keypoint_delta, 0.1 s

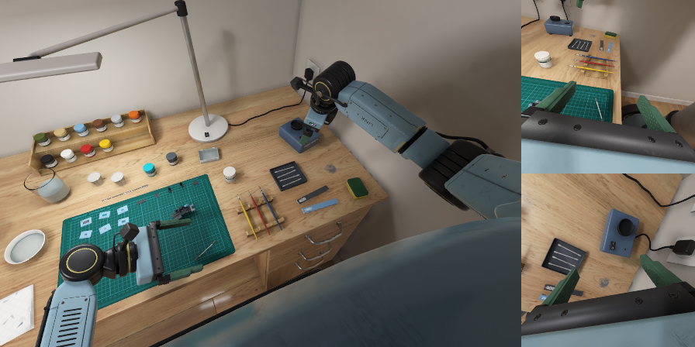R 154 487 558, -4 92 38, 42 -33 84, 110. L -168 559 210, 83 42 37, 38 6 -92, 110. Camera 660, 0 80 61, 100 0 0

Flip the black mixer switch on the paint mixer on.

R500499498500499498500501498 L500500500
